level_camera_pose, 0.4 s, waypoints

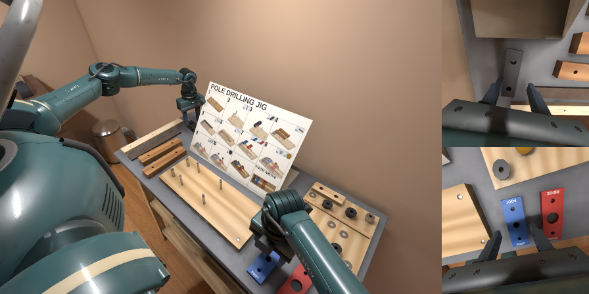R 112 564 229, 0 100 0, 70 0 -71, 59. L -146 555 822, -1 100 -1, -81 -2 -58, 50. Base. Camera 618, -2 66 75, 100 2 0
R528641307500600500570500429059 L463639455499600499419498442050 B500500500

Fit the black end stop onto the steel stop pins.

L466640456499600500421499438050
